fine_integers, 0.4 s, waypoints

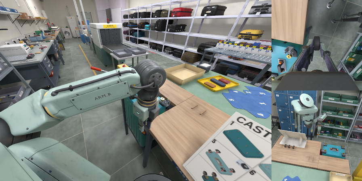R 455 104 140, 0 0 -100, -94 34 0, 19. Base. Head 26 37. Camera 234 38 503, 72 35 -60, 44 -90 0
45477,10427,13964,-18077,25692,52,1900,0,0,0,4516,6478

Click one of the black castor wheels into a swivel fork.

45446,10422,13905,-18075,25687,42,915,5374,5801,-811,4493,6476
